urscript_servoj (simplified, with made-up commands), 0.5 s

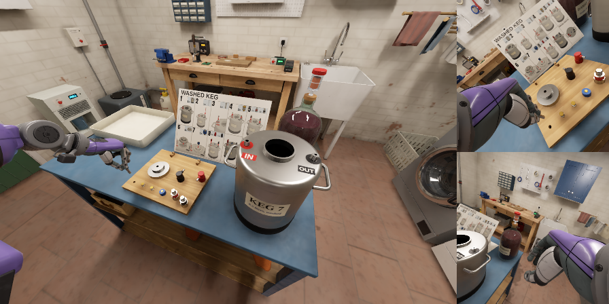R joints 117 95 -58 122 -78 64 -152, 435 -314 392, 17 32 -93, 97 10 21, 20, tips 15 29 125, 24 64 125, 6 64 125, -10 40 66. L joints 76 103 -72 101 110 -29 -25, 408 501 115, 0 0 -100, -98 20 0, 0, tips 15 -40 124, 23 -48 125, 6 -55 125, -10 -41 60. Torso joints 397. Base. Head 18 43. Camera 176 26 522, 70 23 -68, 32 -95 0
right: servoj([2.0486, 1.6658, -1.0088, 2.1220, -1.3686, 1.1161, -2.6443])
right: rq_move(202)
right: set_thumb([0.015, 0.029, 0.125])
right: set_index([0.024, 0.064, 0.125])
right: set_middle([0.006, 0.064, 0.125])
right: set_ring([-0.010, 0.040, 0.066])
left: servoj([1.3213, 1.7928, -1.2600, 1.7658, 1.9268, -0.5019, -0.4289])
left: rq_move(255)
left: set_thumb([0.015, -0.040, 0.124])
left: set_index([0.023, -0.048, 0.125])
left: set_middle([0.006, -0.055, 0.125])
left: set_ring([-0.010, -0.041, 0.060])
set_torso([0.397])
set_base([0.000, 0.000, 0.0000])
set_head([0.3224, 0.7429])

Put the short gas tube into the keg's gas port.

right: servoj([2.0475, 1.6662, -1.0102, 2.1224, -1.3690, 1.1143, -2.6446])
right: set_index([0.023, 0.065, 0.125])
left: servoj([1.4355, 1.8159, -1.0645, 1.9384, 1.8606, -0.7763, -0.3715])
left: set_thumb([0.014, -0.045, 0.122])
left: set_index([0.024, -0.052, 0.126])
left: set_middle([0.006, -0.050, 0.122])
left: set_ring([-0.010, -0.042, 0.058])
set_base([0.000, 0.000, 0.0001])
